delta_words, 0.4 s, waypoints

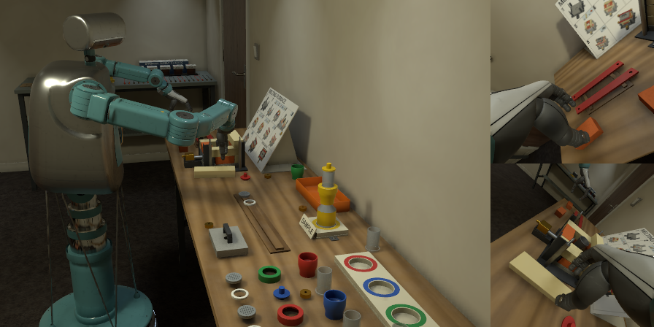R -90 603 1880, 0 100 -1, -4 1 100, 55, tips 15 12 125, 21 82 126, 4 82 125. L -316 586 2399, -1 100 1, -93 -1 -37, 56, tips 15 -11 125, 21 -82 125, 4 -82 126. Base. Camera 699, 0 32 95, 100 1 0

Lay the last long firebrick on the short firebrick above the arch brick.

R right 0 tipaway 0 open 1t500500500i500500500m500500500 L left 10 down 16 away 34 ccw 1 open 1t500501500i500500500m500500500 B500501500
